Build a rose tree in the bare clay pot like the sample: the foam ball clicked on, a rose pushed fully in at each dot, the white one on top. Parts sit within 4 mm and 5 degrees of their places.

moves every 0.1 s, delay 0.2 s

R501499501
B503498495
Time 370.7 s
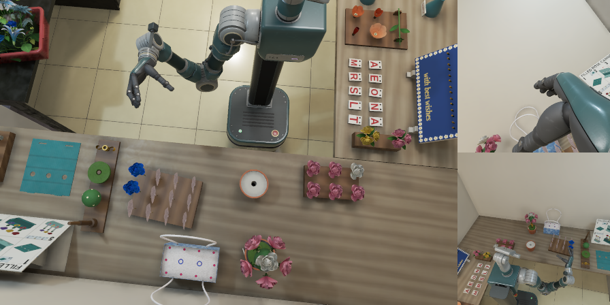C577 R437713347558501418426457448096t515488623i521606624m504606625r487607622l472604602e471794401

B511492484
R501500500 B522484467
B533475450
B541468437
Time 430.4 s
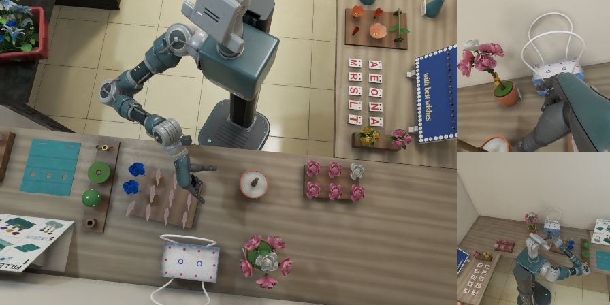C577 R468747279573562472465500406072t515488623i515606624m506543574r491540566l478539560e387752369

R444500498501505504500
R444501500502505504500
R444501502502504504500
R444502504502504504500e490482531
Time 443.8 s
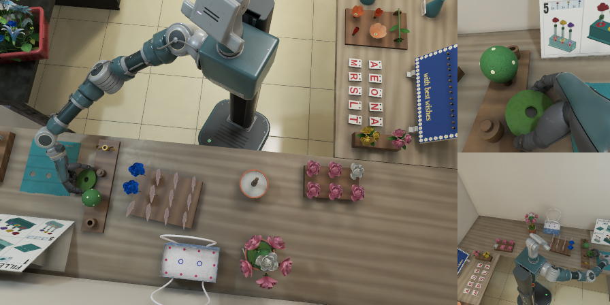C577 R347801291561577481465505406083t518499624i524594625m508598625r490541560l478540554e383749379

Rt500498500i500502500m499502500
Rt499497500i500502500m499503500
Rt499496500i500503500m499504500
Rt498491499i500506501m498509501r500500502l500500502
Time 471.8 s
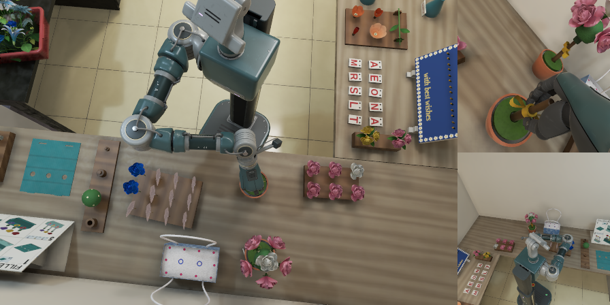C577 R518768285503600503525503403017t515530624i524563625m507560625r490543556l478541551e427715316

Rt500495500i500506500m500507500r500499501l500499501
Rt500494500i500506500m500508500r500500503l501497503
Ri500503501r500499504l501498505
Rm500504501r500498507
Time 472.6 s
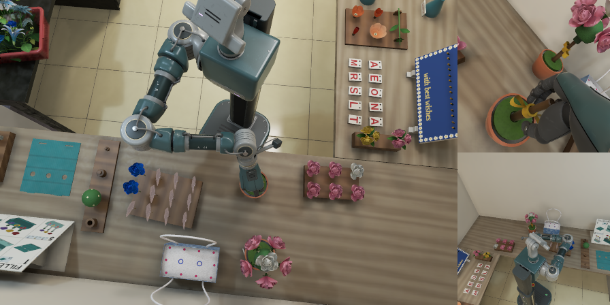C577 R518768285503600503525503403032t515523624i524569626m507570626r490540564l479539557e427715316

Rl500500501
Rl500500501
R501494501
R501484501
R501471501l501499501
R500460501e498475502
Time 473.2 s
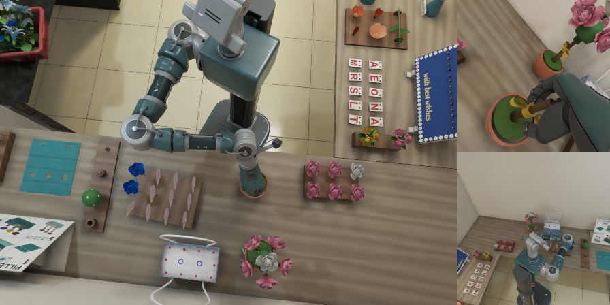C577 R518766285503600503525503403032t515523624i524571626m507570626r490540566l478540559e427714316

R496454500500502500500t500495500i500505500m499505500e496454506
R488454499500504501500t500489500i500510500m499511500e492447511
R475462499499505501500t500485500i500515500m500515500e480463516
R459476498500505500500t500483500i500517500m500517500e466485521
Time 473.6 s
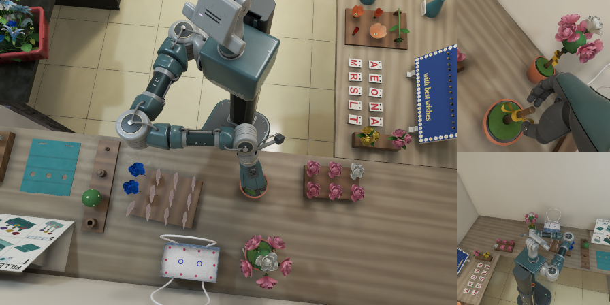C577 R517750285503600503523502403038t515521624i524573626m506573626r490540566l479539560e426698318

R447487497500505500500t500482500i500517500m500517500e456499525
R443494497500505500500t500482499i500515499m500517499e454505528
R444497498500505501500t501486498i500514498m500514499e456515528
R445499498500504501500e458516531
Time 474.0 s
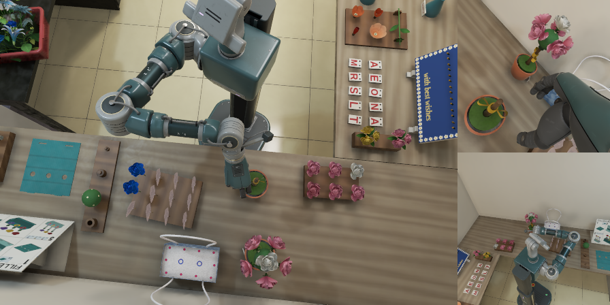C577 R500741284503600502516502401081t515499625i524595626m506595626r490540566l479539560e410695327

R445501497500503501500t500496499i500504499m500504500e461513534
R445502496500503501500
R445503497500503501500
R446504497500503500500
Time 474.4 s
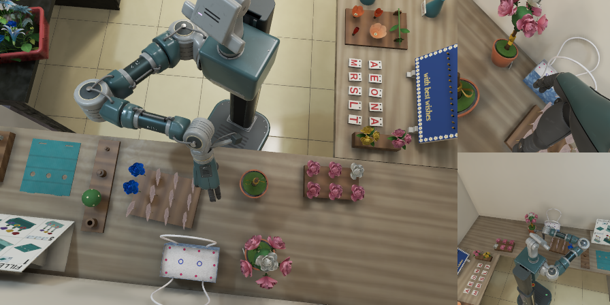C577 R477741283502600502511502401096t515488623i524606624m506606625r490540566l479539560e394700341

R446504497500503500500
R445504496500503501500
R445505496499503501500e480509538
R445506496499503501500e483507537
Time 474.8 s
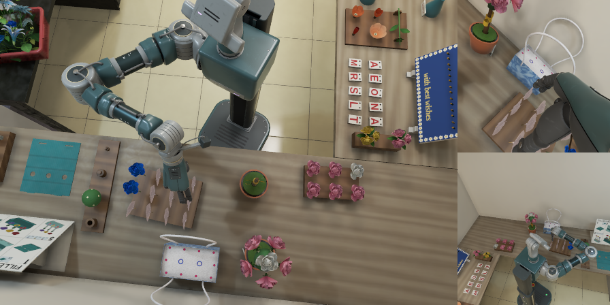C577 R451743282502600502506502400096t515487623i524606624m506607625r490540566l479539560e384705356

R446507497500503500500
R446508497500503500500
R446508497500503501500
R445508497500503501500
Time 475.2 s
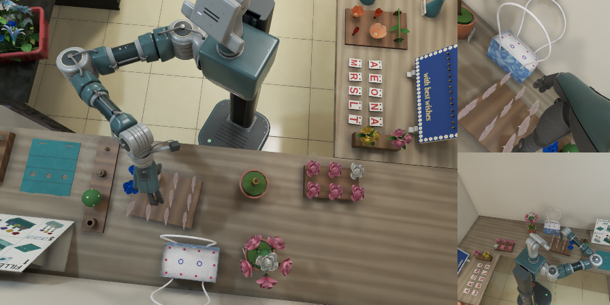C577 R428745280502600501502501400096t515487623i524606624m506607625r490540566l479539560e378709370

R446508497500503501500
R446509497499503501500
R446510497499503501500
R446511497500504501500
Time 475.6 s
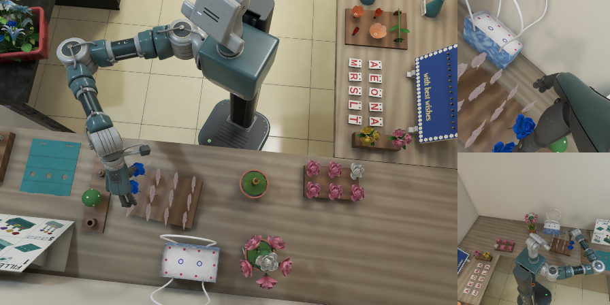C577 R406749279502600501498501400096t515487623i524606624m506607625r490540566l479539560e376712379

R446512497500504500500e498503508
R447513497500504500500e499503506
R447514497499504501500e499503502
R449517497499504501500
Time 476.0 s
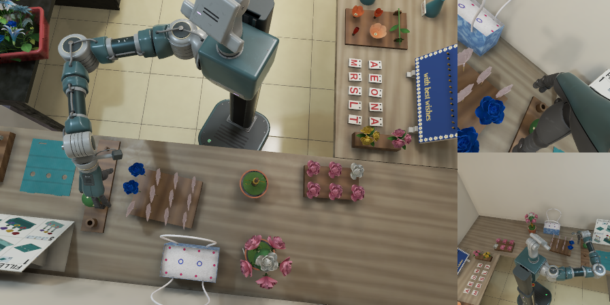C577 R386753277502600501494501400096t515487623i524606624m506607625r490540566l479539560e375714383

R452518497499504501500
R459520498500505501500
R470519498500505502500
R483517499500504502500
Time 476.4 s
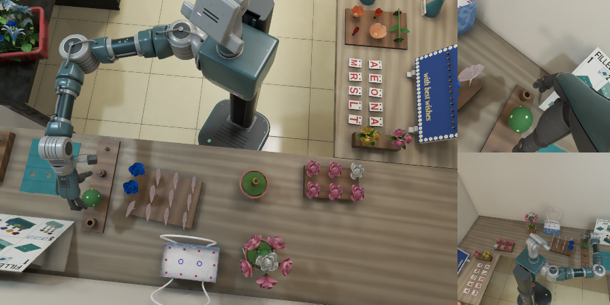C577 R365761276501600500488500401096t515487623i524606624m506606625r490540566l479539560e375717381

R494512500499503501500
R499505501
hold
hold
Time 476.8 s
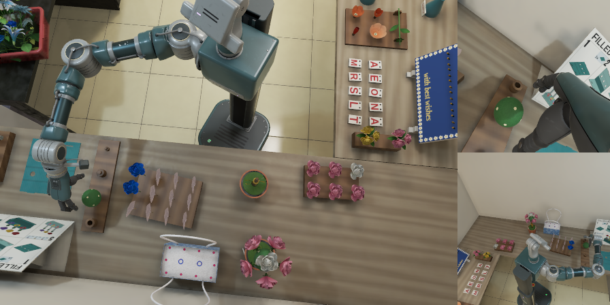C577 R358767276500600500483500401096t515487623i524606624m506606625r490540566l479539560e375719381

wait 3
R502499500
hold
R502498500
hold
R502499500
hold
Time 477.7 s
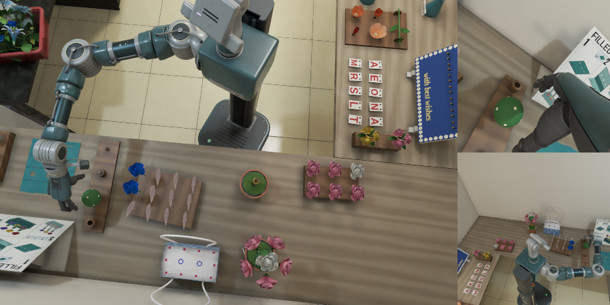C577 R358767275500600500483500402096t515487623i524606624m506606625r490540566l479539560e375719381

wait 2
Rm500499500
Ri497500500m499488501
Ri494500500m498457488
Ri493500500m499442464
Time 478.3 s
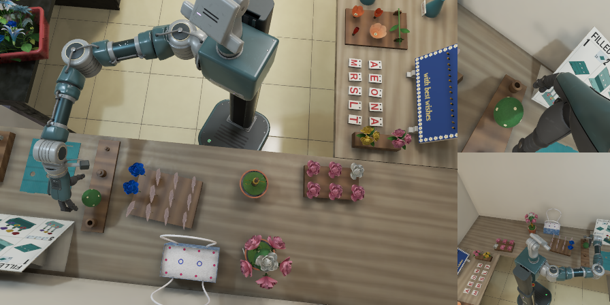C577 R358767275500600500483500402096t515487623i523606624m506603626r490540566l479539560e375719381

Ri494500500m501457455
Rm501482467
Ri499500500m501496486
Rm501498493
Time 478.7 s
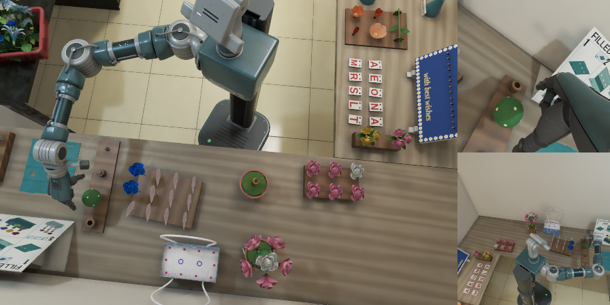C577 R358767275500600500483500402073t515487623i515606624m506545582r490540566l479539560e375719381

Rm500499495
R503502500t500505502i500495502m500500497
R504509497
R506518494t500503501i499500500
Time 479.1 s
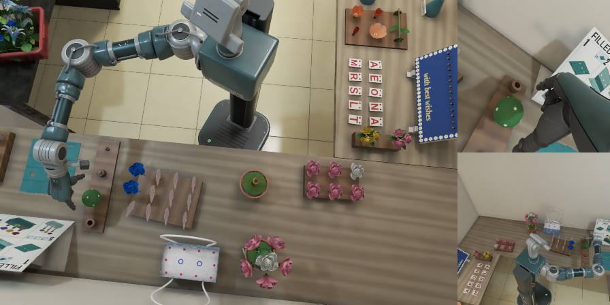C577 R358767275500600500483500402069t515490624i515603625m506543574r490540566l479539560e375719381

R507525492t500507502i500497501m500500498r500500498l500500499
R507528492t500501500i500499500m500500499r500500499l500501500
R505527495t500503501i500495502l500500499
R503523498500500501500t500498499i500501500m500500501r500500501l500500501
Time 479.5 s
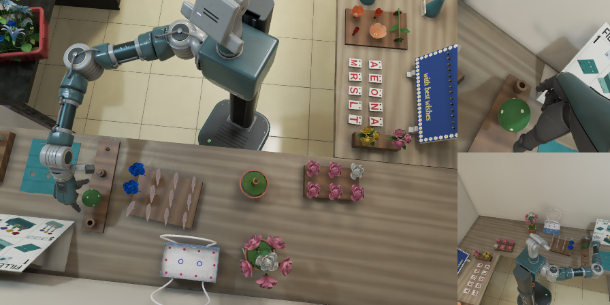C577 R360778272500600500483500402062t515495625i515599626m506544573r490540565l479539559e376723378

R502520500t500503499i500499499e502506497
R502517501i500498499e501504495
R502514501500500500500t500504500i500496500
R501510501t500504501i500497501r500500499l500500499
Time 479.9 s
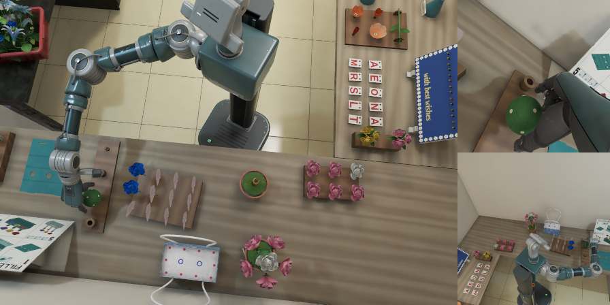C577 R360785271500600500483500401058t515497624i515597625m506544574r490540566l479539560e377726376

R501505501t500501500i500498500r499500500
hold
Rm500500502
Rt500504500i500497500
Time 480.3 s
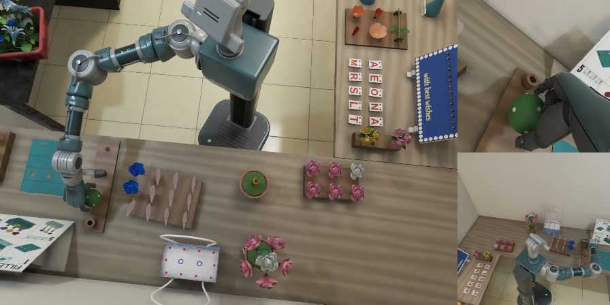C577 R360787271500600500483500402055t515499624i515594625m506543573r490540566l478539559e377727376

Rt500510500i500495500r501500500
Rt500505500i500495500
Rt500505500i500495500
Rt500499500i500495500
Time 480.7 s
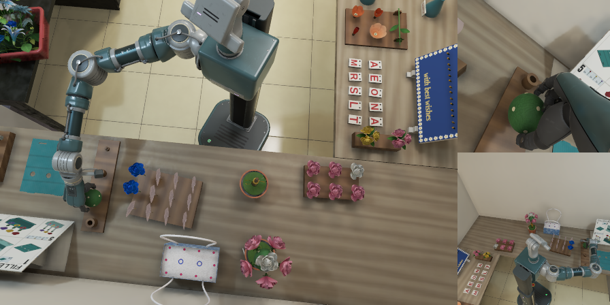C577 R360788271500600500483500402046t515505624i515589625m506543574r490540566l479539559e377727376

Rt500503500i500497500m500501500
Rt500504500i500498500m500500498r500500498l500500498
Rt500506500i500497500m500500497r500500497
Ri500496500m500500497l501500497
Rt500505500m500500497r500500497l501501498
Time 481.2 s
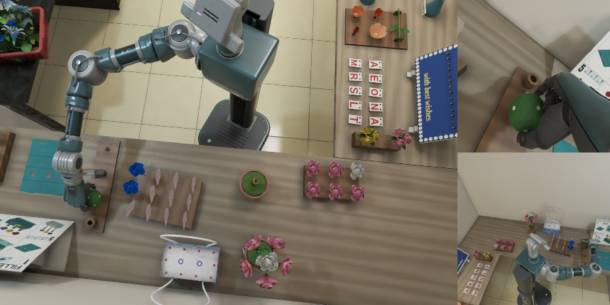C577 R360788272500600500483500401043t515507624i515586625m506544571r491540564l478539557e377727376

Ri500496500r499501498
Ri500496500l500501499
Rm500500499r500501499
hold
hold
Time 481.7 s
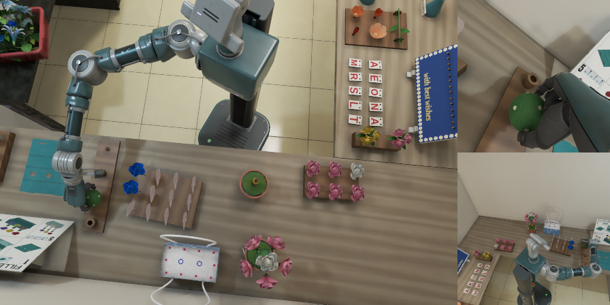C577 R360788272500600500483500401042t515508624i515585625m506544569r490541561l479540555e377727376

R502489500
R502477500
R501465500500499500500t500505500i500495500
R502459501500498500500
R507452500500496500500
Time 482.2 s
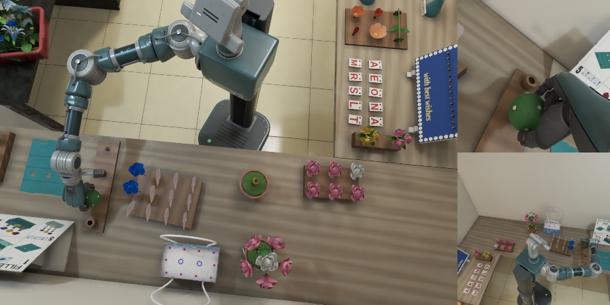C577 R360782271500600500483500401041t515508624i515584625m506544568r490541561l479540555e377724377

R514448500500494500500e499482501
R524447500500492500500e499480500
R532450501500491500500e499481500
R539455502500492500500e500484500
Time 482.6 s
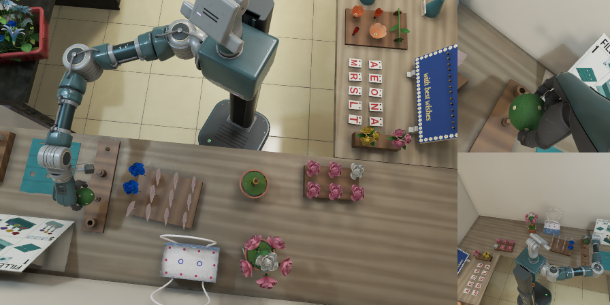C577 R363763272500600500489500401040t515509624i515583625m506544568r490541561l479540555e376717377

R544459502500492500500i501498500
R549465502500492500500t500503500m500500501
R552469502500493499500t500502500i500499500m500500502r500500501l500500501
R554473502501493499500t500501500l500499501
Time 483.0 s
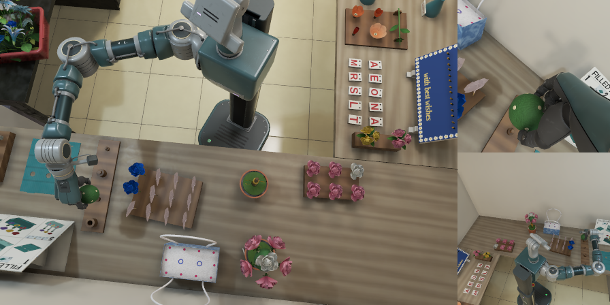C577 R382744272499600500502500400039t515509624i515583625m506544568r490541561l479540555e376711377

R556475502501493500500i500499500m500500502r500500502l500499502
R557478502500493500500m500500502e504487488
R558481503500494500500i501500500
R558484503500494499500m500500502r500499501
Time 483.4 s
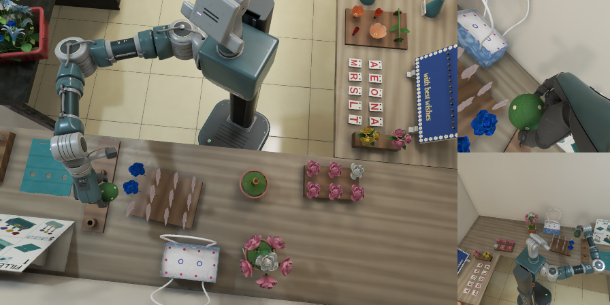C577 R401735273499600500511500401039t515509624i515584625m506544570r490541563l478539557e377706373

R559486503500494499500t500502500i500498500
R559487502500494499500t500504500i499496500m500499500
R559489502500494500500t500505500m500500498r499501499l501500499e511487477
R560490502500494500500r499501498
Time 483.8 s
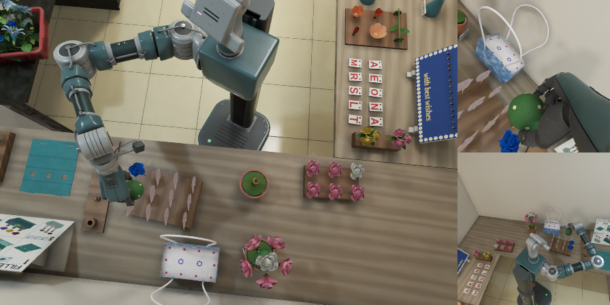C577 R427728274500600500520500402039t515510624i515584625m506543572r491540564l478539557e380702366

R560492503500494500500t500503500
R560493503500494500500t500502500i501498500
R560495503500494500500
R561496503500493500500t500501500i501499500m500500501r500500501l500500501e522488470
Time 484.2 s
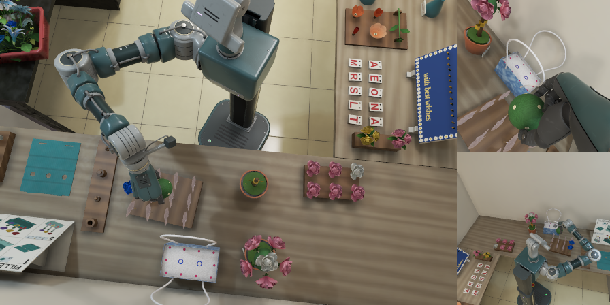C577 R450725275500600500528500404038t515510624i515583625m506544570r490541562l479539556e386697354

R561498503500493499500i500499500e524487471
R560499503500493499500m500500502r500500502e527489470
R560501503500493500500l500500501
R560502502500493500500
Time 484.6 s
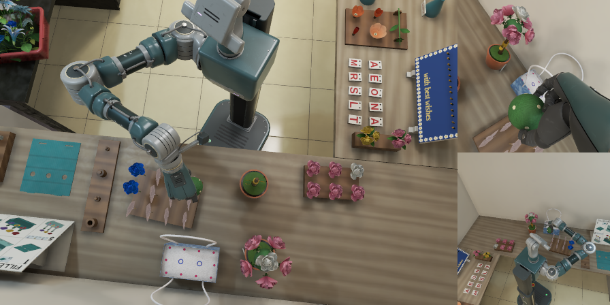C577 R471724276500600500536500407038t515510624i515584625m506544571r490541563l479539557e396692342

R560504502500493500500i500499500
R559507503499492499500m500500501
R558511503499491500500
R552515503500489500500e533504477
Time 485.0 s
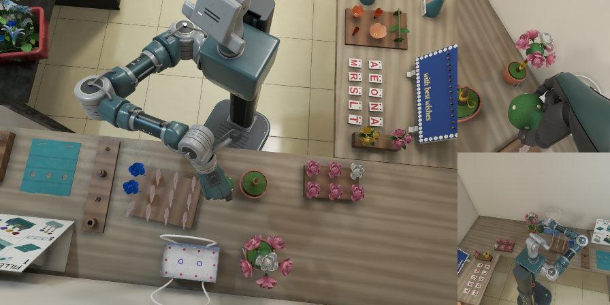C577 R495725276500600500545501411038t515510624i515584625m506544572r490541564l478539558e410690329

R544517502500489500500l501500501e528505482
R528516502500491499500e517510488
R515514502500493499500
R505508501
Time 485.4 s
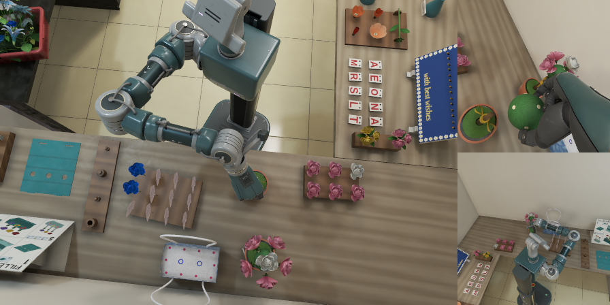C577 R515732277500600500558501418038t515510624i515584625m506543573r490541564l479539558e422692321

hold
R500499501499500500500
Rr500499501
hold
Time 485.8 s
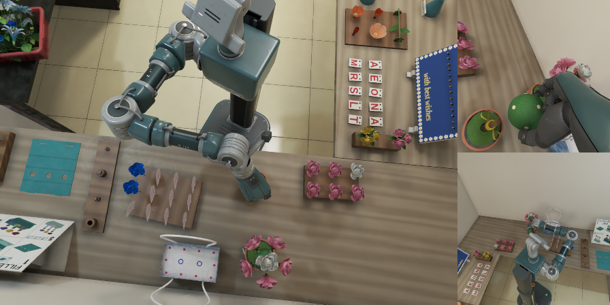C577 R517735277500600500561500421038t515510624i515584625m506543573r490541565l479539559e422694321

R501501506500499499500
R503502515500497498500
R504504521500496498500
R505505520500497498500
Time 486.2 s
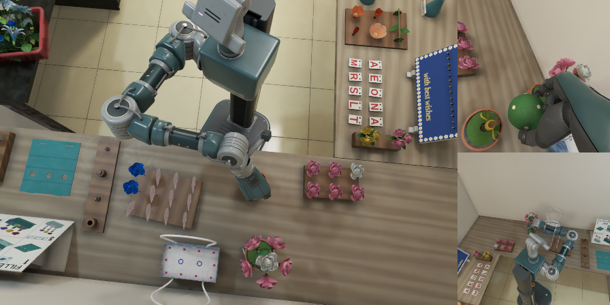C577 R517735278501600500562499422038t515510624i515584625m506543573r490540565l479539559e421695321

R503507513500498499500
R502509506
R501511502
R501512501
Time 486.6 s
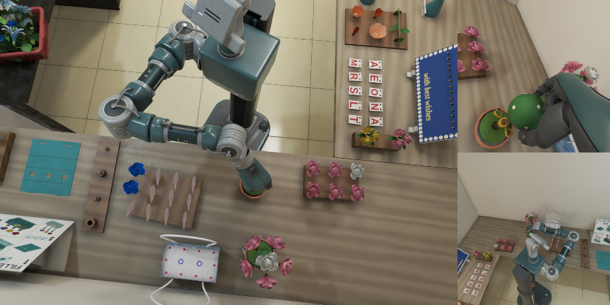C577 R518737285503600500565498424038t515510624i515584625m506543573r490540565l479539559e419697322

R501512501
R501513501
R501513501t500501500i500499500
Rt500501500i500499500
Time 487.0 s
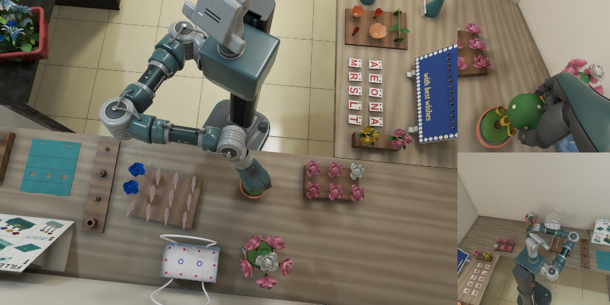C577 R518741285503600500565498424039t515510624i515584625m506544572r490540565l479539559e419699321

R501505501t500500501i500501500m500500501
Rt500499500i500501500
Rt500499500i500502500
Rt500499500i500503500
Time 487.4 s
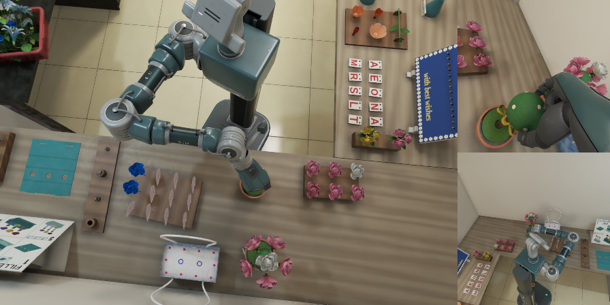C577 R518743285503600499565497424043t515506625i515586625m506543571r490540565l479539559e419700321

Rt500493500i500508500m500500503
Rt500486499i500512500
Rt500483499i500512500m500501504
Ri500511498l500500501
Rm500501505
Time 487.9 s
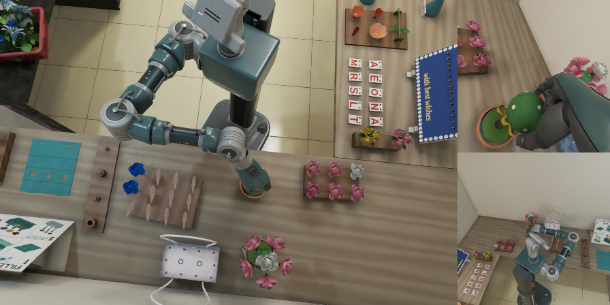C577 R518743285503600499565497424063t515493624i515599625m506543571r490540565l479539559e419700321

hold
Rm499500505
Rm499500505
Rm500500506
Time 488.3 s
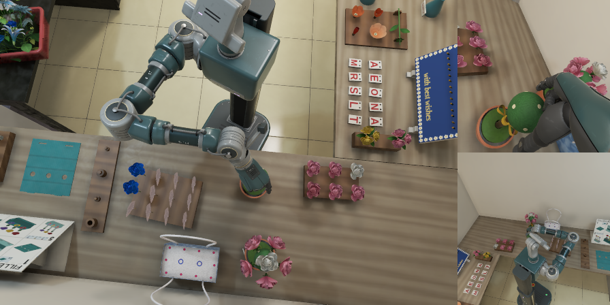C577 R518743285504600499565497424072t514488623i515605624m506544572r490540566l479539560e419700321

hold
hold
Rm500500501
hold
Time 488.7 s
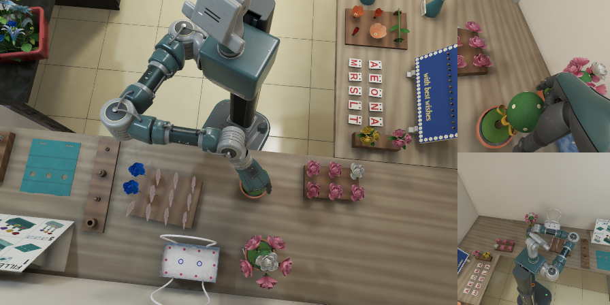C577 R518744285503600500565498424072t514488623i515605623m506543577r490540566l479539560e419700321

Rm500500499
Rm500500499
Rm500500498
hold
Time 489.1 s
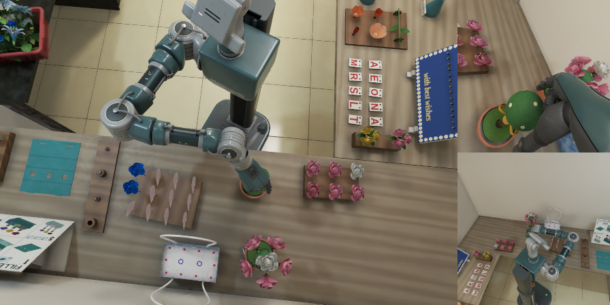C577 R518744285503600500565498424072t514488623i515605623m506543576r490540566l479539560e419700321

hold
Rm500500499
hold
hold
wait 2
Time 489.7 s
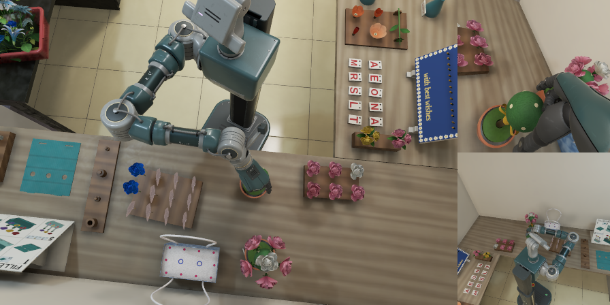C577 R518744285503600500565498424072t514488623i515605623m506543574r490540566l479539560e419700321

hold
hold
hold
hold
hold
hold
R500501501
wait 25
R502493502502500499500
R503488504503500497500
